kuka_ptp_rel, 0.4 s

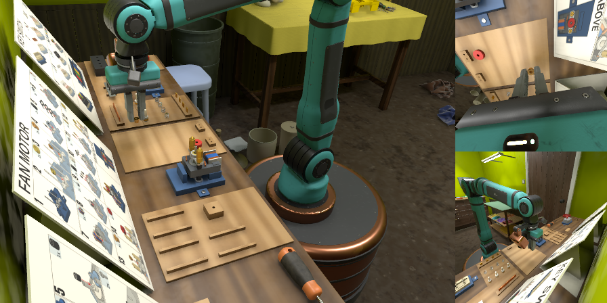R joints 4 1 100 0 79 93, 666 -40 95, 0 0 -100, 99 -12 0, 14. Camera 965 727 565, -49 -66 -57, -82 56 7

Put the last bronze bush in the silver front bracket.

PTP_REL {A1 -8.00, A2 -2.85, A3 0.98, A4 0.22, A5 1.71, A6 3.52}
GRIP(10.4)
